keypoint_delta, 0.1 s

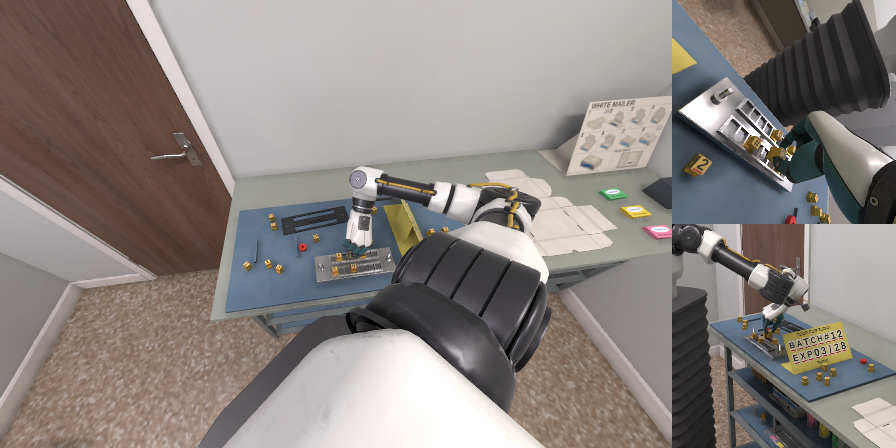R 50 614 360, -34 94 -5, 14 0 -99, 3, tips 15 34 124, 16 60 125, 7 45 63, -10 43 55, -22 42 51. Base. Head -46 53. Camera 1548, 0 80 60, 100 0 0

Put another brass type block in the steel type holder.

R500506503501501495499500504t501511496i502489496m500500500r500500500l501500500 B500500500
